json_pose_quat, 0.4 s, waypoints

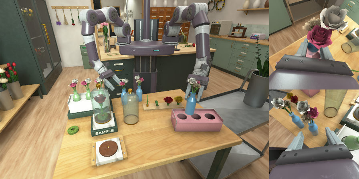R 381 -209 129, 37 69 -63, 88 -47 -1, 76. L 637 203 189, 70 -39 -60, -48 -87 0, 43. Base. Camera 1211 -42 535, -89 -5 -46, -4 100 -2
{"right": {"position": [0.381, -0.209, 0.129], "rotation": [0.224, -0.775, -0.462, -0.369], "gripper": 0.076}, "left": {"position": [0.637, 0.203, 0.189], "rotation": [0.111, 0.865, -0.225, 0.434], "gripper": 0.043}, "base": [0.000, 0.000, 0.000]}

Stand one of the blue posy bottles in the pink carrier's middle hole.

{"right": {"position": [0.381, -0.208, 0.129]}, "left": {"position": [0.613, 0.252, 0.182], "rotation": [0.114, 0.866, -0.222, 0.433], "gripper": 0.033}}
